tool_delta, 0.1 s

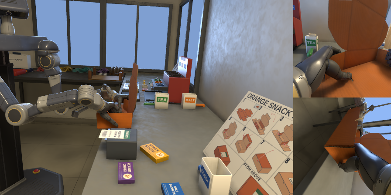R -129 397 976, 64 77 6, -10 1 99, 6, tips 13 38 124, 21 58 124, 4 59 125, -13 59 122, -28 60 109. L -92 396 1230, 31 53 -79, -89 44 -5, 48, tips 22 -4 125, 26 -64 124, 4 -71 125, -12 -73 122, -27 -78 109. Base. Camera 1204, 1 25 97, 100 -6 0

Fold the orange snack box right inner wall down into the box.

R501516499504500506494t503510497i500498499m500496499r500498499l500500500 L485490497495502504502t491502500i500500500m500500500r500500500l500500500 B500500500
